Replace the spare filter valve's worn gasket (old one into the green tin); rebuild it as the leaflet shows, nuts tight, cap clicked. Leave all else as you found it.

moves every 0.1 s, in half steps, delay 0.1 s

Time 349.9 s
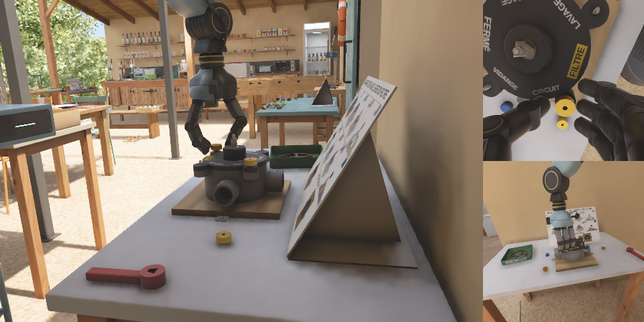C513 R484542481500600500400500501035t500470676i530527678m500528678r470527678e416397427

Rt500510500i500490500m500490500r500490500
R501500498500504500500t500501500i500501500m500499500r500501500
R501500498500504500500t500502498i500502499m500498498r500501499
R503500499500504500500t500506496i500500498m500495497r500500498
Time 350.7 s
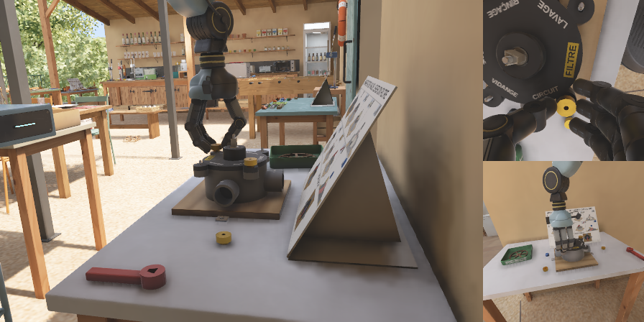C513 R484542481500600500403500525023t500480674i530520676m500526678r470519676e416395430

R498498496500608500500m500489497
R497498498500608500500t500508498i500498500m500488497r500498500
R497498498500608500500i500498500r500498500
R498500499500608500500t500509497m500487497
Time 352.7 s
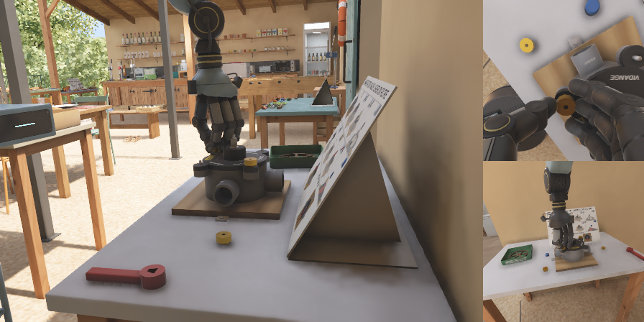C513 R483542482500600500561500421022t500480675i530514676m500525679r470513676e404388477

R503500499500608500500
R503500499500608500500
R504500498500608500500
R504500498500608500500t500511496i500499500m500486496r500499500
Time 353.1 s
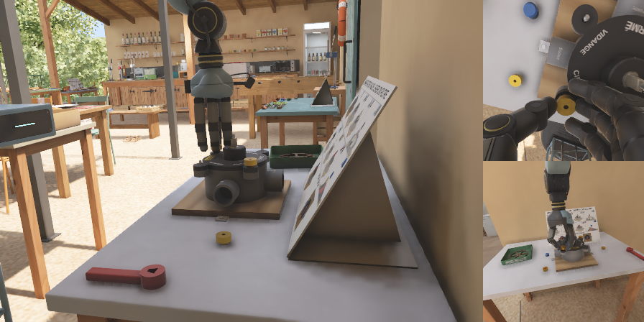C513 R483542482500600500489500401022t500480675i530514676m500525679r470513676e402390487

R502500497500608500500
R502500497500608500500e491522558
R502502497500606500500
R502500497500596500500
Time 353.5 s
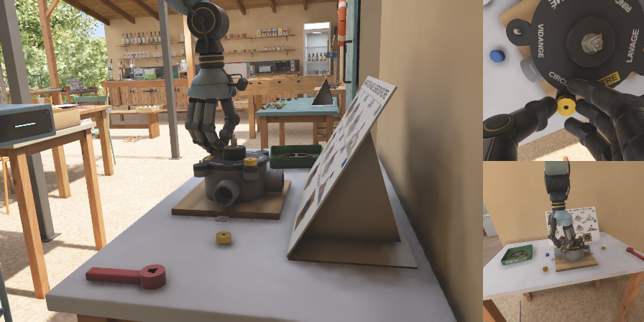C513 R484542482500600500423500436022t500480675i530514676m500525679r470513676e401393497

R500500496500560500500
Rt500511496i500499499m500484495r500499499
hold
hold
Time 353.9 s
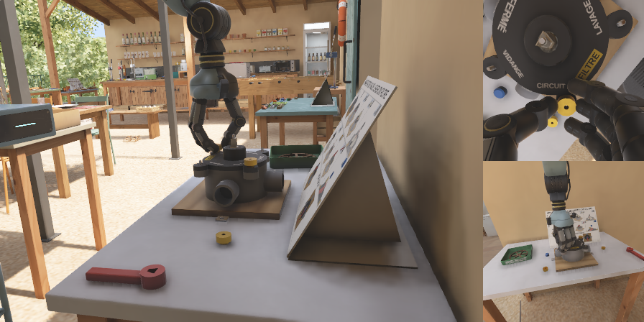C513 R484542482500600500403500476022t500480675i530513676m500525679r470512676e400396504

Rt500508497m500489497
R498500499500490500500t500502499m500497499
R498500499500456500500t500499500i500501500m500501500r500501500
R496500500500418500500i500502501r500502501
R497500501500396500500t500499500m500501500
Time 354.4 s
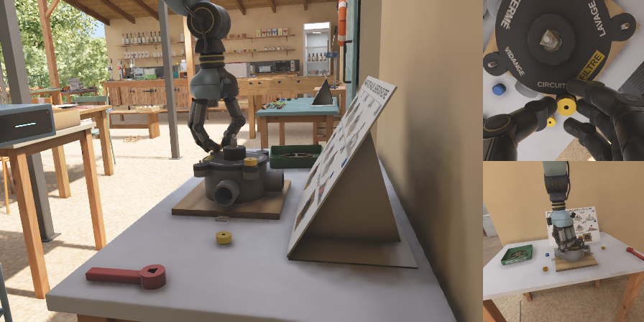C513 R484542482500600500406500465024t500479675i530512675m500526679r470512675e400395502

R496500502500392500500i500502501m500501500r500502501
R496500502500390500500t500498500i500504500m500503500r500504500
R497498501500390500500t500493500i500510501m500506500r500511501
R496498500500392500500t500492499i500511501m500504499r500512501
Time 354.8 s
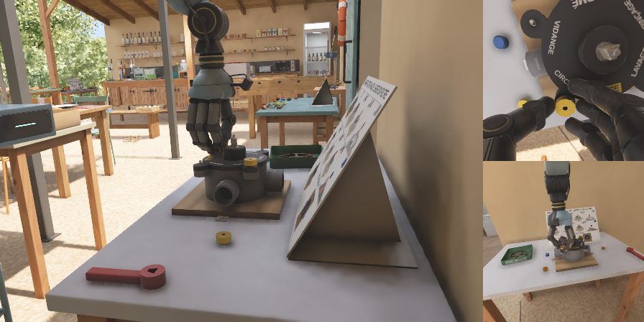C513 R484543482500600500455500411028t500477676i530515676m500528679r470514676e402391492

R497498501500392500500t500494500i500509502m500501499r500510502
R497500501500392500500t500498500i500505501m500498499
R498500499500392500500i500503501m500497500r500503501
R497500498500392500500
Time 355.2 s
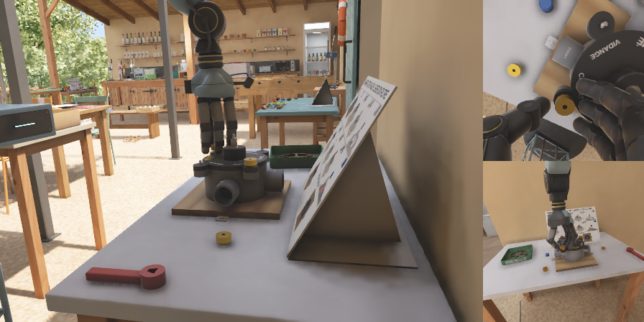C513 R483543482500600500538500408037t500470676i530526678m500530678r470526678e404388480

R497498498500392500500m500498500
R498500496500392500500
R499500497500392500500
R499500497500392500500
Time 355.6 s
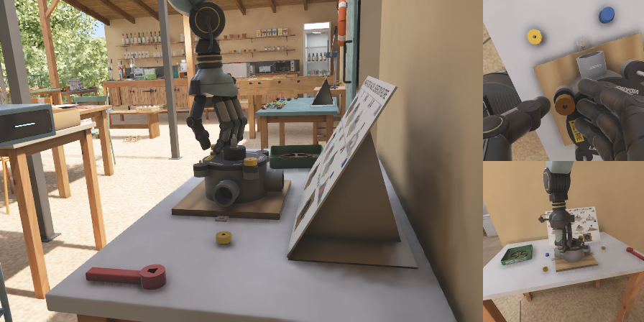C513 R483542482500600500587500451035t500470676i530527678m500528678r470527678e405387472

R499500497500392500500
R501500498500392500500e510500459
R502498497500392500500
R501498498500392500500
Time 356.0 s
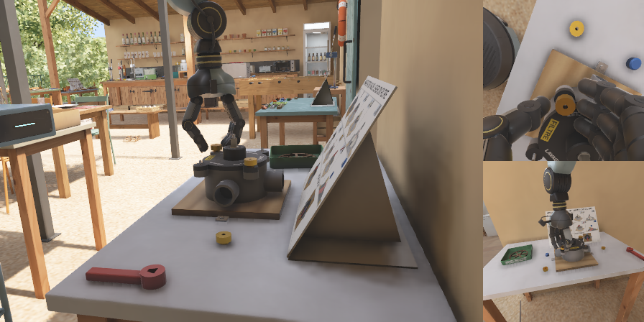C513 R483542481500600500597500525035t500470676i530527678m500528678r470527678e407387463

R500500496500392500500
R501502498500392500500
R501500498500392500500
R503500499498392499500
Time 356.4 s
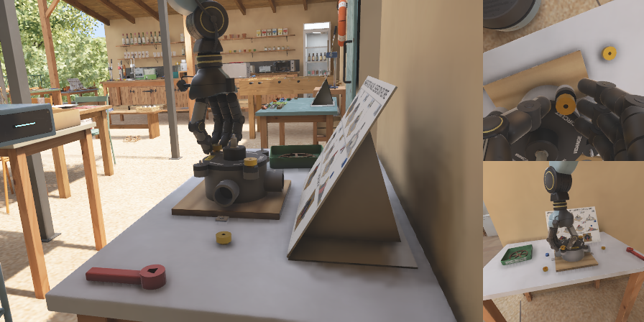C513 R483542481500600500552500585035t500470676i530527678m500528678r470527678e409388454

R501500498498392499500
R502500501499392502500
R502500501499392502500
R502500501500392500500
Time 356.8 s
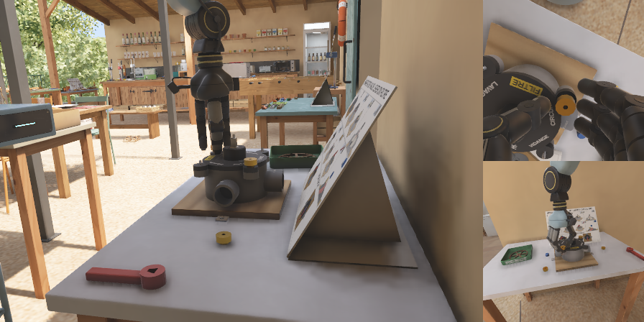C513 R483542481500600500479500598035t500470676i530527678m500528678r470527678e412390444

R502500501500392500500
R502500501500392500500
R502502501500394500500
R501500503500394500500
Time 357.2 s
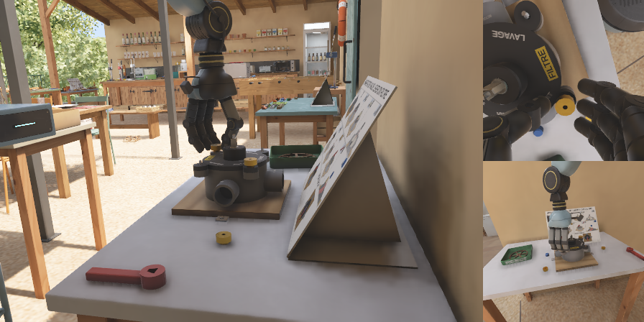C513 R484542481500600500417500556035t500470676i530527678m500528678r470527678e415393434

R499500502500414500500
R500500500500454500500
hold
hold
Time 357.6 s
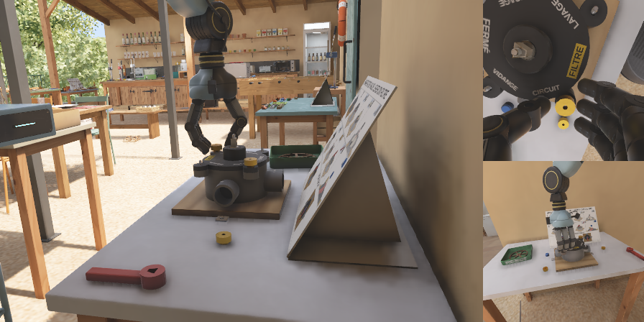C513 R484542481500600500400500502035t500470676i530527678m500528678r470527678e417397426

hold
R500500500500500500500
Rt500503500i500497500m500496500r500497500
R502498501500502500500t500506500i500493500m500492500r500493500
R503498499500504500500t500509500i500490500m500490500r500490500
